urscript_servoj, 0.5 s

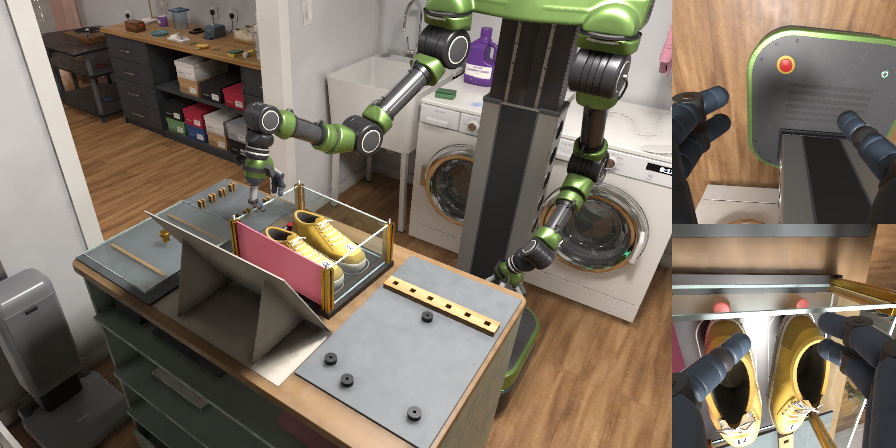R joints 18 50 69 8 -98 161, 679 -416 1024, -31 -2 -95, -95 -7 31, 51, tips 0 -35 145, 12 34 147, -12 34 147. L joints -5 -34 95 45 -65 75, 186 141 586, 0 0 -100, 0 -100 0, 83, tips 0 51 145, 12 -49 147, -12 -50 146. Torso joints 598. Base. Camera 1562 448 1748, -68 -49 -55, -59 81 0
servoj([0.3167, 0.8714, 1.1999, 0.1467, -1.7101, 2.8033]) # right
rq_move(151) # right
set_thumb([0.000, -0.035, 0.145]) # right
set_index([0.012, 0.034, 0.147]) # right
set_middle([-0.012, 0.034, 0.147]) # right
servoj([-0.0933, -0.5880, 1.6593, 0.7788, -1.1388, 1.3004]) # left
rq_move(86) # left
set_thumb([0.000, 0.051, 0.145]) # left
set_index([0.012, -0.049, 0.147]) # left
set_middle([-0.012, -0.050, 0.146]) # left
set_torso([0.598])
set_base([0.000, 0.000, 0.0000])

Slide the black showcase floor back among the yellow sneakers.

servoj([0.3164, 0.8710, 1.2009, 0.1463, -1.7106, 2.8034]) # right
rq_move(150) # right
servoj([-0.0925, -0.5881, 1.6593, 0.7789, -1.1392, 1.2996]) # left
set_base([0.002, -0.008, -0.0001])
